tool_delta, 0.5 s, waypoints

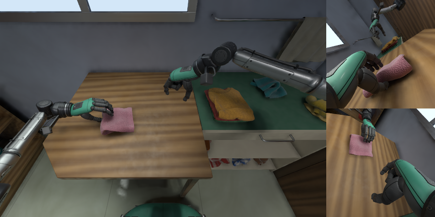R 52 354 377, -6 100 3, -91 -7 41, 39, tips 14 10 124, 15 84 125, 7 43 74, -10 41 66, -22 39 60. L -256 473 360, 66 75 11, -73 67 -14, 44, tips 15 -18 125, 21 -77 125, 4 -77 125, -13 -77 121, -28 -79 109. Base. Head 0 41. Camera 1286, 0 75 66, 100 0 0

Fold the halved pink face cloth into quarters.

R500500500500500500501t500500500i500500500m499500500r500500500l501500500 L500502503500500500456t503463489i500521496m500513498r500509500l500509500 B500500500
